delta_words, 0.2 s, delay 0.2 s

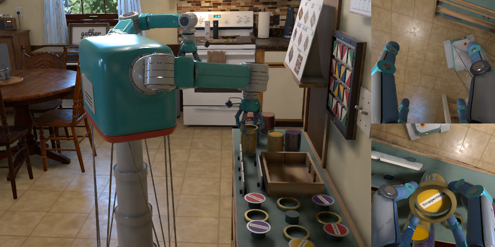R 245 566 1592, -1 100 0, 58 1 82, 67, tips 0 -40 123, 40 0 123, 0 40 123, -40 0 123. L 7 379 1892, 0 100 0, 81 0 -58, 126, tips 0 73 123, 73 0 123, 0 -73 123, -73 0 123. Base. Camera 687, -1 32 95, 100 2 0

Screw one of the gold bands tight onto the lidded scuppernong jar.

R right 1 down 3 close 15t500512498i483500496m500483496r517500496 B500500500
